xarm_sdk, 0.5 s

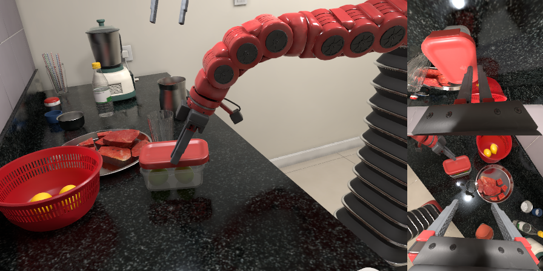R 688 -235 381, 33 29 -90, 75 -66 6, 80. L 777 66 106, 43 -21 -88, 30 95 -8, 11. Camera 917 691 462, -29 -85 -44, -93 35 -6
right.set_servo_cartesian([687.8, -234.9, 380.5, 176.1, -25.5, 50.5])
right.set_gripper_position(850)
left.set_servo_cartesian([777.1, 66.3, 106.1, -174.7, 28.2, 165.2])
left.set_gripper_position(115)

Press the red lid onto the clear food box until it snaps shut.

right.set_servo_cartesian([687.6, -234.9, 380.6, 176.0, -25.5, 50.5])
left.set_servo_cartesian([783.3, 65.0, 90.2, -174.8, 28.8, 165.3])
left.set_gripper_position(74)
